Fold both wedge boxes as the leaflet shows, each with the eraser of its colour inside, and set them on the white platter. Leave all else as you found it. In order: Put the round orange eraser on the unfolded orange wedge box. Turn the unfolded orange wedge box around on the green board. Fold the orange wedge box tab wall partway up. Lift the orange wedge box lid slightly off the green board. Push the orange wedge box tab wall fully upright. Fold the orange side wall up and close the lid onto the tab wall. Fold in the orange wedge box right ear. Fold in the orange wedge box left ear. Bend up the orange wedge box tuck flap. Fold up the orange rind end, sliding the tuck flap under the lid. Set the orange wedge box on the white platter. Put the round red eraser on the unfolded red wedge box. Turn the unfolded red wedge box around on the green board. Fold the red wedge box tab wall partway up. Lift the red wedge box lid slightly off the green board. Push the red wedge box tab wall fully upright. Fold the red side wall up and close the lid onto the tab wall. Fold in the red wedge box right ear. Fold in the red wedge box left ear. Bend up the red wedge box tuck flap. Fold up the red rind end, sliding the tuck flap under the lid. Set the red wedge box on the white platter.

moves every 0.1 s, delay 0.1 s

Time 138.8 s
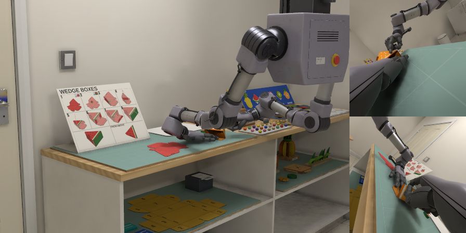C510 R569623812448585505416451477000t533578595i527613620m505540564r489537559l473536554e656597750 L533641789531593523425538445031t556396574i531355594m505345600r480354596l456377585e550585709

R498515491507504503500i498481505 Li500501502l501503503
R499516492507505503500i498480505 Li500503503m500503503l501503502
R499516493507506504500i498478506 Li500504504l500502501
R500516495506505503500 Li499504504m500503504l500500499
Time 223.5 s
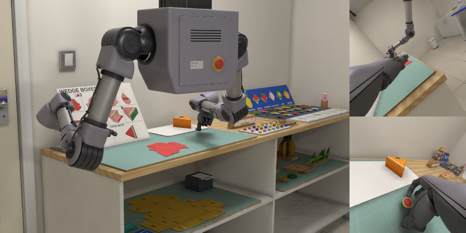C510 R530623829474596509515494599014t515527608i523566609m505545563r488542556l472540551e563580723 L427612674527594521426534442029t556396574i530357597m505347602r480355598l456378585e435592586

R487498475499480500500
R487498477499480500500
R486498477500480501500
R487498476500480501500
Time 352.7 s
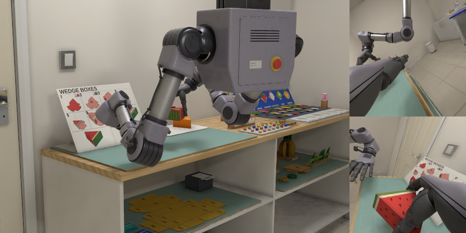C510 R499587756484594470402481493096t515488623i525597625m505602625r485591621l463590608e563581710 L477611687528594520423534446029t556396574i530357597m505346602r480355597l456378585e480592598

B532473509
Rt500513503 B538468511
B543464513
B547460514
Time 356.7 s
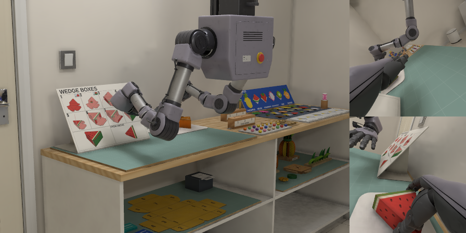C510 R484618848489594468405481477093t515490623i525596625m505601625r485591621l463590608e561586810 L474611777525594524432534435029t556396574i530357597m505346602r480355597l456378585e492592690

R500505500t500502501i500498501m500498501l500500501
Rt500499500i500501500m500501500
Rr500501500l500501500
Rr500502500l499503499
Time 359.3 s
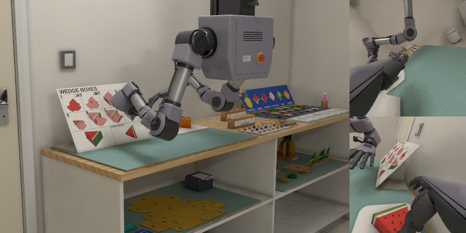C510 R484598848489594468405481477096t515478618i527616618m505617619r483617616l459608600e558584811 L474611777525594524432534435029t556396574i530357597m505346602r480355597l456378585e491592690

R500467500l499503498
R500471500l500501499
R500477500
R500487500l500501499
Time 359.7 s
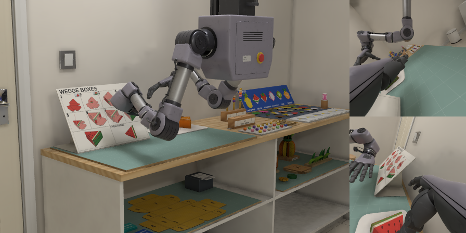C510 R484585848489594468405481477096t515478618i527616618m505617619r483617616l458611597e554581814 L474611777525594524432534435029t556396574i530357597m505346602r480355597l456378585e491592690

hold
hold
hold
hold
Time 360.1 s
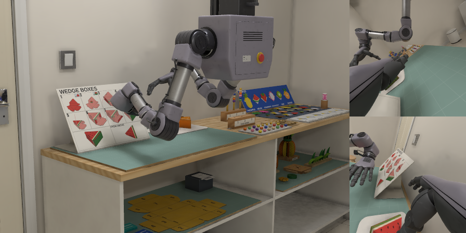C510 R484581848489594468405481477096t515478618i527616618m505617619r483617615l458612596e553580815 L474611777525594524432534435029t556396574i530357597m505346602r480355597l456378585e491592690

hold
hold
hold
hold
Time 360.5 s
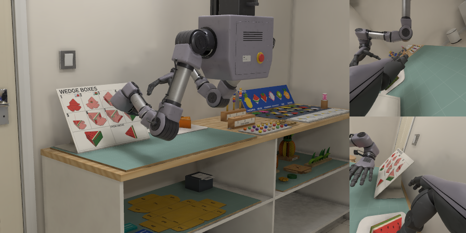C510 R484582848489594468405481477096t515478618i527616618m505617619r483617615l458612596e553580815 L474611777525594524432534435029t556396574i530357597m505346602r480355597l456378585e491592690

hold
hold
hold
hold
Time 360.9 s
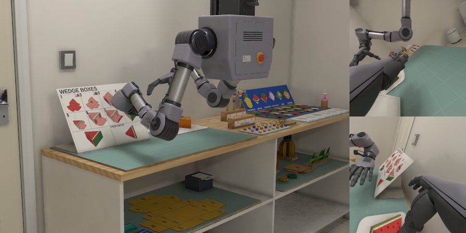C510 R484582848489594468405481477096t515478618i527616618m505617619r483617615l458612596e553580815 L474611777525594524432534435029t556396574i530357597m505346602r480355597l456378585e491592690

done
